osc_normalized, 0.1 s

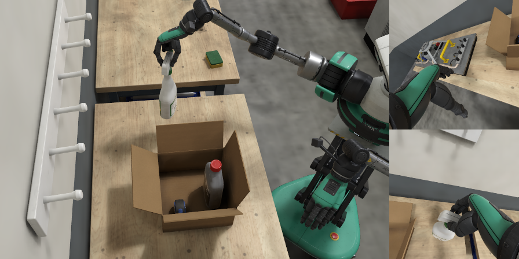R 481 -677 422, 30 14 -94, 43 -90 0, 18, tips 15 28 124, 23 61 126, 5 62 125, -11 43 56, -22 42 51. L 582 -12 297, 0 0 -100, -100 0 0, 96, tips 15 12 123, 21 -106 124, 4 -106 125, -13 -107 122, -28 -104 102. Camera 1262 8 1376, -50 -35 -79, -61 79 4

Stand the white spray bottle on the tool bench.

[0.013, -0.064, -0.124, 0.000, 0.000, 0.000, 0.93, 0.000, 0.000, 0.000, 0.000, 0.000, 0.000, 0.000, 0.000, 0.000, 0.000, 0.000, 0.000, 0.000, 0.000, 0.000, 0.000, 0.000, 0.000, 0.000, 0.000, 0.000, -1.00, 0.000, 0.000, 0.000, 0.000, 0.000, 0.000, 0.000, 0.000, 0.000, 0.000, 0.000, 0.000, 0.000, 0.000, 0.000]
